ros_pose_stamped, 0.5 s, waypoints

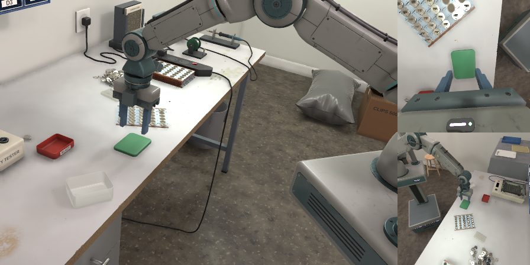R 516 475 804, 0 0 -100, -71 -71 -1, 55. Camera -377 740 1356, 77 -39 -51, -37 -92 14
pose: {position: {x: 0.5161, y: 0.4748, z: 0.8040}, orientation: {x: -0.924, y: 0.383, z: -0.001, w: 0.003}}
gripper: {position: 0.0545}

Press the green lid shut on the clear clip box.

pose: {position: {x: 0.5162, y: 0.4731, z: 0.7543}, orientation: {x: -0.924, y: 0.382, z: -0.001, w: 0.003}}
gripper: {position: 0.0884}
